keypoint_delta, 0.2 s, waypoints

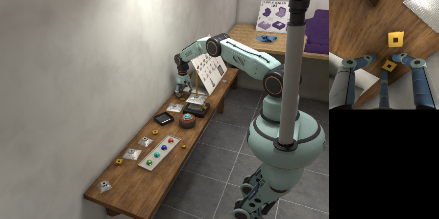R 73 944 1646, 1 100 3, -95 0 31, 44, tips 0 -30 147, 26 15 146, -26 15 147. Base. Camera 961, -3 54 84, 100 5 0

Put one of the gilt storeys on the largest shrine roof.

R500500500495500501504500499t500503500i498499500m502499500
